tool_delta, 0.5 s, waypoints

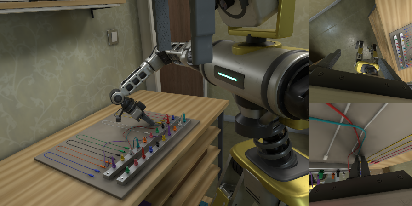R -60 484 1013, 65 74 16, -24 1 97, 6. L 27 44 308, 0 100 0, -29 0 96, 110. Base. Camera 1312, -3 36 93, 100 10 0

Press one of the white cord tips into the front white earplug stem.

R482500481502501497494 L500501500
